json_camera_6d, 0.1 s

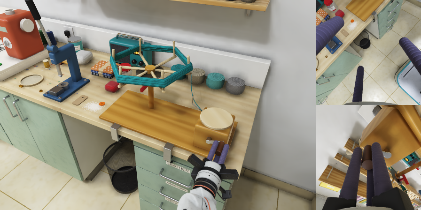R 206 140 748, 45 -55 71, 0 79 61, 24. L -538 -94 658, 70 28 66, 42 57 -70, 116. Camera 1452, 0 -79 -61
{"right": {"position": [0.206, 0.140, 0.748], "rotation": [0.894, 0.273, -0.355, 0.002, 0.791, 0.612], "gripper": 0.024}, "left": {"position": [-0.538, -0.094, 0.658], "rotation": [0.574, -0.769, -0.280, 0.424, 0.572, -0.702], "gripper": 0.116}}

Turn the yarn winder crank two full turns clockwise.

{"right": {"position": [0.206, 0.169, 0.769], "rotation": [0.892, 0.270, -0.362, 0.006, 0.794, 0.608], "gripper": 0.020}, "left": {"position": [-0.537, -0.094, 0.659], "rotation": [0.574, -0.769, -0.280, 0.425, 0.572, -0.701], "gripper": 0.116}}
